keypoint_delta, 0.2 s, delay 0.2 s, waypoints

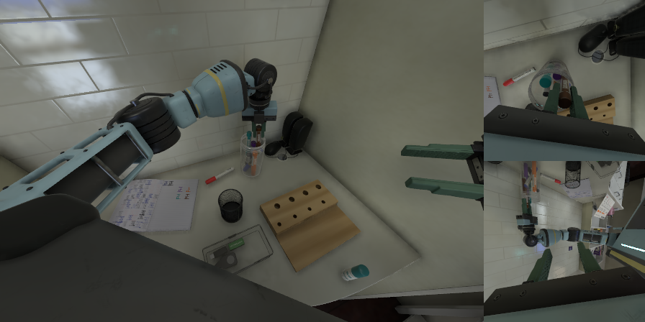R 280 200 168, -90 25 37, -31 25 -92, 50. L 62 379 478, 6 100 3, 100 -6 -7, 19. Base. Head 19 48. Camera 572, 0 74 67, 100 0 0

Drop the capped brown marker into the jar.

R500500501499500499500500499 L500500500512499499488500501 B500500500 E499500
